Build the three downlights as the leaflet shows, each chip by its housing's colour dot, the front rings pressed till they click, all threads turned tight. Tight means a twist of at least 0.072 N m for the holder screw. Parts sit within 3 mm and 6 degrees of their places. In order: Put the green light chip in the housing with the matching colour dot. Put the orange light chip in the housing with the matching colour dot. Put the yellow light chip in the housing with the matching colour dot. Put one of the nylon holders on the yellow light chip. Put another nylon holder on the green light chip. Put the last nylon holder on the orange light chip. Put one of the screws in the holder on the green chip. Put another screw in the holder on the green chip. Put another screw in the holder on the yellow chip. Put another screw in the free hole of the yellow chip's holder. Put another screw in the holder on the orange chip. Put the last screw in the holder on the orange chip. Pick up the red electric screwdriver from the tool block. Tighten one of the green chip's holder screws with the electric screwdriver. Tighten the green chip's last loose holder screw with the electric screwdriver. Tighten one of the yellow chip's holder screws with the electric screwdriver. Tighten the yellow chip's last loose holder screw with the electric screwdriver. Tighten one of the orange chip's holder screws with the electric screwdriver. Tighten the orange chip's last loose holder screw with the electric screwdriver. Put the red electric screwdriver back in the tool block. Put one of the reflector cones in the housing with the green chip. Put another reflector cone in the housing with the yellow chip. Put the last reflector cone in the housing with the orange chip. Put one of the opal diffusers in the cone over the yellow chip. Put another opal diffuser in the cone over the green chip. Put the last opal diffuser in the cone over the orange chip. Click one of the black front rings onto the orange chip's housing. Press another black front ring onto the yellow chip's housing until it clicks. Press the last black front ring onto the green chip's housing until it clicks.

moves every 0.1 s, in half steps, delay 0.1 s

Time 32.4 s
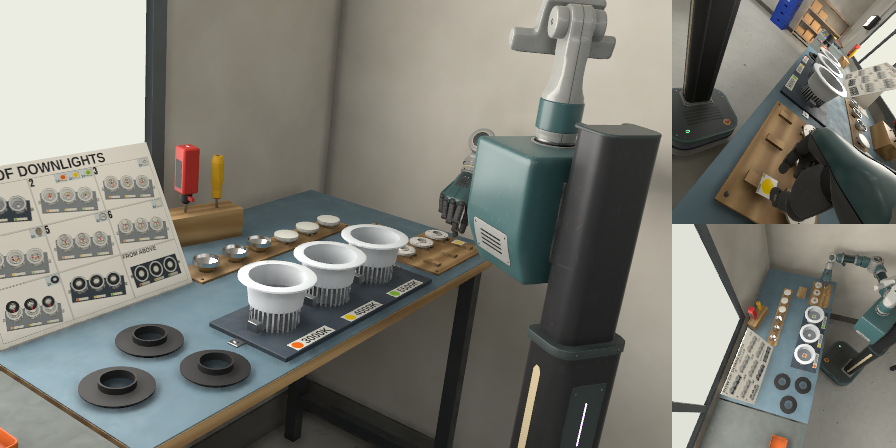C519 R593658703500600499441499419010t514529624i515564625m506544575r490540566l479539560e667605675

R500500496
R500498498
hold
R498498498
hold
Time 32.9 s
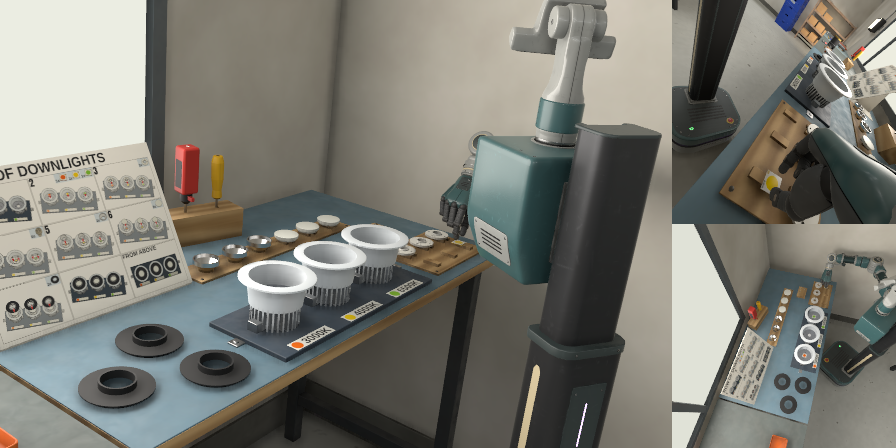C519 R593660704500600500442500418010t514529624i515564625m506544575r490540566l479539560e667605675

hold
R498498498
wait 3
R500506496500498500500
R502516494500496498500
R502518496500496498500
R500514498
hold
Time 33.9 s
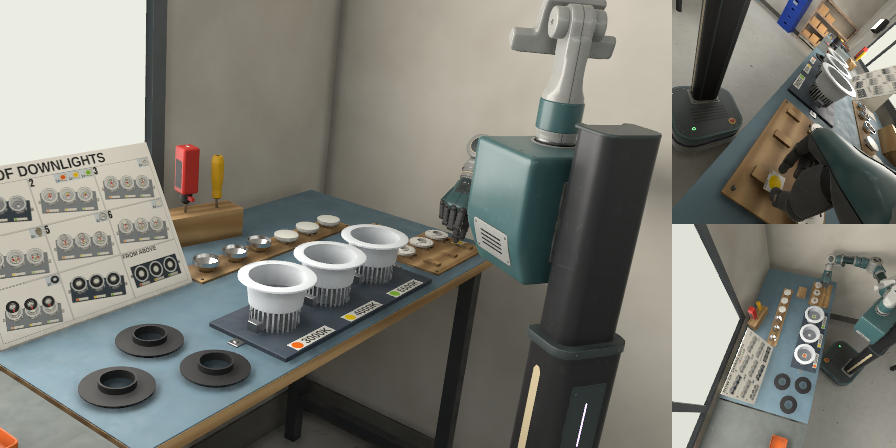C519 R593662703500600500444500417010t514529624i515564625m506544575r490540566l479539560e666606676

hold
Rt501500500
Rt501505500i501495500
Ri500495500
Rt500505500i500494500
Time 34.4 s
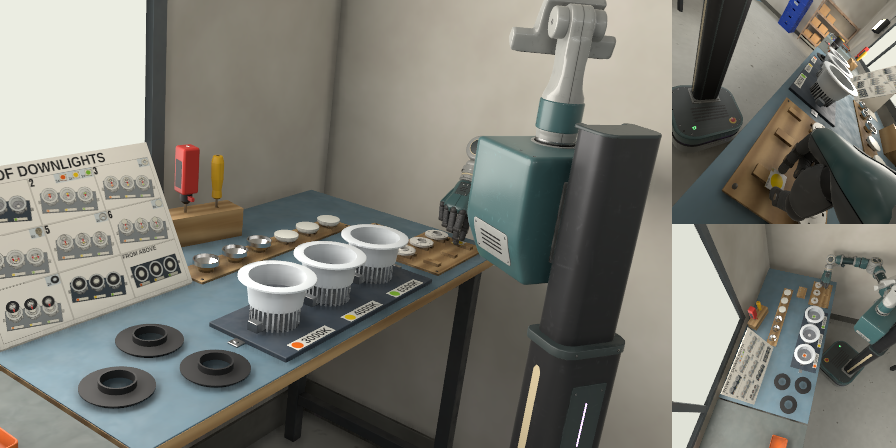C519 R593663704500600500444500417005t515532624i516561626m506544575r490540566l479539560e666606676

Rt500505500i500494500
Rt500500499i501494500
Rt500502499i500497499
Rt500506498i501494497m500500498r500500498l500500499
Rt500508498i501494497m500500497r500500497l501500497
